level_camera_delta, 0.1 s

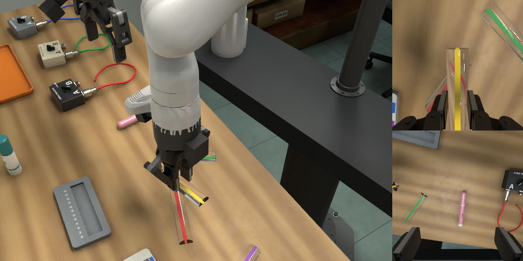R -165 443 658, 0 100 0, -65 0 76, 85. L -30 594 478, 1 100 -1, 70 0 72, 23. Camera 679, 0 71 70, 100 0 0

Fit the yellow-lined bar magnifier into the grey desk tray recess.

R500500500500500500500 L451499494501512500478
